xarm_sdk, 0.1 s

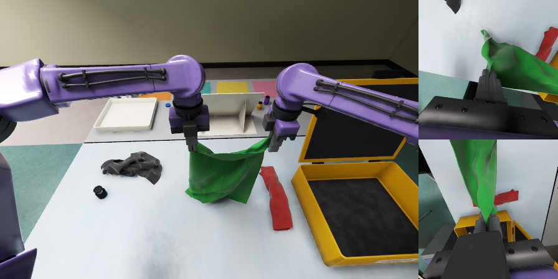R 530 -121 375, 0 0 -100, 98 21 0, 7. L 477 114 397, 0 0 -100, 26 -97 0, 2. Base. Head 9 46. Camera 130 12 791, 69 10 -72, 15 -99 0
right.set_servo_cartesian([530.1, -120.9, 374.7, 179.8, 0.0, 102.1])
right.set_gripper_position(63)
left.set_servo_cartesian([477.3, 113.8, 397.3, 179.7, 0.0, 14.9])
left.set_gripper_position(21)
base.move(0.0, 0.0, 0.0)
head.move(8.6, 45.8)

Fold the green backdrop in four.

right.set_servo_cartesian([527.2, -120.4, 424.5, 180.0, 0.1, 102.0])
right.set_gripper_position(0)
left.set_servo_cartesian([477.4, 114.8, 448.1, 179.8, 0.5, 13.4])
left.set_gripper_position(12)
